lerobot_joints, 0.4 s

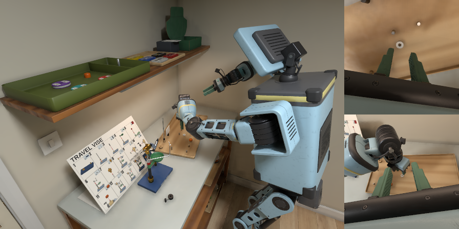R joints 121 41 -102 123 -129 44 64, 503 -39 323, 65 55 -53, 65 -76 0, 40. L joints 78 4 -55 55 -130 99 36, 585 76 79, 0 0 -100, -6 -100 0, 32. Torso joints 494. Base. Camera -160 899 782, 64 -61 -48, -70 -71 -4
{"right_j1.pos": 121.1, "right_j2.pos": 41.1, "right_j3.pos": -101.5, "right_j4.pos": 122.6, "right_j5.pos": -128.7, "right_j6.pos": 44.2, "right_j7.pos": 63.7, "right_grip.pos": 36, "left_j1.pos": 77.6, "left_j2.pos": 4.1, "left_j3.pos": -54.6, "left_j4.pos": 54.9, "left_j5.pos": -130.4, "left_j6.pos": 99.1, "left_j7.pos": 35.7, "left_grip.pos": 29, "t1.pos": 494.0, "forward.pos": 0.0, "left.pos": 0.0, "turn_left.pos": 0.0}

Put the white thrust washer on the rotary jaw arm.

{"right_j1.pos": 121.1, "right_j2.pos": 41.1, "right_j3.pos": -101.5, "right_j4.pos": 122.6, "right_j5.pos": -128.7, "right_j6.pos": 44.1, "right_j7.pos": 63.6, "right_grip.pos": 36, "left_j1.pos": 76.1, "left_j2.pos": 4.5, "left_j3.pos": -55.2, "left_j4.pos": 54.6, "left_j5.pos": -131.0, "left_j6.pos": 97.0, "left_j7.pos": 35.4, "left_grip.pos": 29, "t1.pos": 494.0, "forward.pos": 0.0, "left.pos": 0.0, "turn_left.pos": 0.0}
